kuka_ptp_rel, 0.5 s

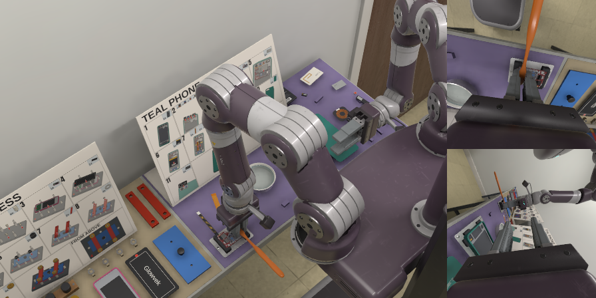R joints 31 56 53 84 -120 -83 80, 272 -93 134, 0 100 -1, 1 1 100, 40. L joints 8 35 44 114 1 -13 -9, 294 221 35, 2 1 -100, 0 100 1, 12. Torso joints 801. Base. Camera -296 679 1401, 48 -35 -81, -63 -77 -4

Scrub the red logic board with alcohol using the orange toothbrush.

R: PTP_REL {A1 -0.02, A2 0.04, A3 -0.03, A4 -0.05, A5 0.01, A6 -0.03, A7 0.06}
L: PTP_REL {A1 -0.94, A2 -0.28, A3 0.65, A4 0.71, A5 0.07, A6 -1.07, A7 0.87}
L: GRIP(0.0)
